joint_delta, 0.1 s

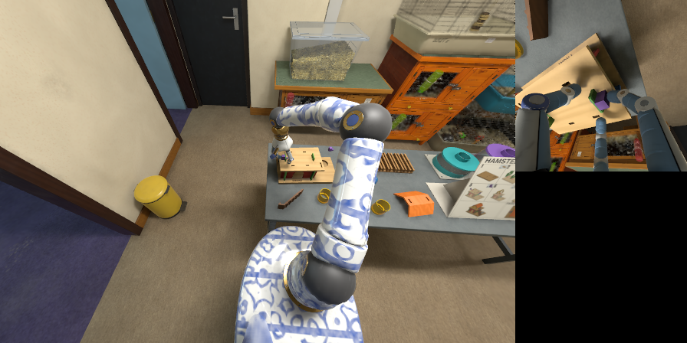R joints 17 48 44 93 -53 59 14, 577 66 133, 10 -19 -98, 83 56 -3, 52, tips 0 -42 147, 17 9 146, -35 20 146. Torso joints 530. Base. Camera 12 156 784, 58 4 -81, 7 -100 0

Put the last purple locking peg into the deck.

R501500500501500500500501t500500500i500500500m500500500 B500500500
